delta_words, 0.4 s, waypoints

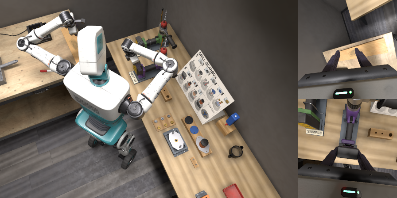R -25 1353 916, 22 97 10, 41 0 -91, 72. L -447 1257 1127, -2 90 44, 21 43 -88, 62. Base. Camera 1506, 4 90 43, 100 -4 0

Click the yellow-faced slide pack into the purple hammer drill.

R left 1 down 9 near 1 tipaway 0 close 16 L right 0
